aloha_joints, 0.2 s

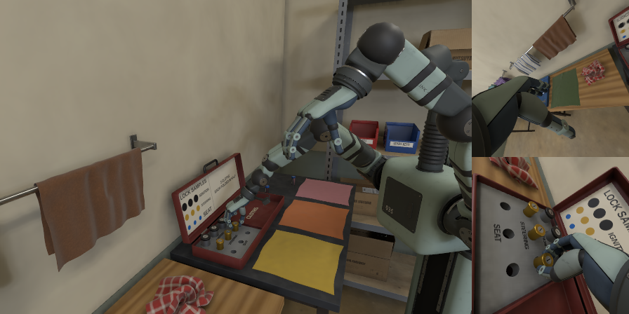R joints 131 -10 -25 96 -28 4 4, 603 -241 52, 3 1 -100, 100 8 3, 18, tips 13 22 104, 21 53 105, 5 52 105, -8 36 47. L joints 158 1 23 39 73 -69 -61, 520 213 472, 0 0 -100, -100 0 0, 81, tips 13 10 103, 18 -89 104, 3 -89 105, -11 -90 102. Torso joints 598. Base. Camera 734 672 616, -14 -94 -30, -99 16 -2
[2.759, 0.022, 0.397, 0.689, 1.281, -1.206, -1.068, 1.00, 0.013, 0.010, 0.103, 0.018, -0.089, 0.104, 0.003, -0.089, 0.105, -0.011, -0.090, 0.102, 2.291, -0.175, -0.437, 1.681, -0.497, 0.068, 0.065, 0.22, 0.013, 0.022, 0.104, 0.021, 0.053, 0.105, 0.005, 0.052, 0.105, -0.008, 0.036, 0.047, 0.598, 0.000, 0.000, 0.000]

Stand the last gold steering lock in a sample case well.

[2.758, 0.021, 0.395, 0.688, 1.280, -1.208, -1.067, 1.00, 0.013, 0.010, 0.103, 0.018, -0.089, 0.104, 0.003, -0.089, 0.105, -0.011, -0.090, 0.102, 2.288, -0.174, -0.437, 1.679, -0.497, 0.068, 0.064, 0.23, 0.013, 0.021, 0.104, 0.020, 0.054, 0.105, 0.005, 0.053, 0.105, -0.008, 0.035, 0.048, 0.598, 0.000, 0.000, 0.000]
